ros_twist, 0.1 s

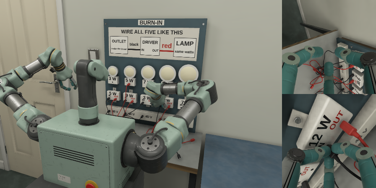R 644 -93 177, 80 -1 -60, -60 0 -80, 5, tips 0 -5 142, 12 7 144, -11 7 144. L 468 422 275, 55 0 -83, 77 37 51, 24, tips 0 20 146, 17 -10 147, -17 -10 147. Base. Camera -504 -367 583, 91 32 -28, 34 -94 2

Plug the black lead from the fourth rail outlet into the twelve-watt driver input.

right_twist: {linear: {x: -0.017, y: 0.000, z: -0.001}, angular: {x: 0.00, y: 0.00, z: 0.00}}
right_gripper: {position: 0.007}
right_thumb: {thumb_x: 0.000, thumb_y: -0.011, thumb_z: 0.001}
right_index: {index_x: 0.013, index_y: 0.012, index_z: -0.009}
right_middle: {middle_x: -0.013, middle_y: 0.012, middle_z: -0.009}
left_twist: {linear: {x: 0.005, y: 0.000, z: -0.002}, angular: {x: 0.00, y: 0.00, z: 0.00}}
left_gripper: {position: 0.024}
left_thumb: {thumb_x: 0.000, thumb_y: 0.000, thumb_z: 0.000}
left_index: {index_x: 0.000, index_y: 0.000, index_z: 0.000}
left_middle: {middle_x: 0.000, middle_y: 0.000, middle_z: 0.000}
cmd_vel: {linear: {x: 0.000, y: 0.000}, angular: {z: 0.00}}
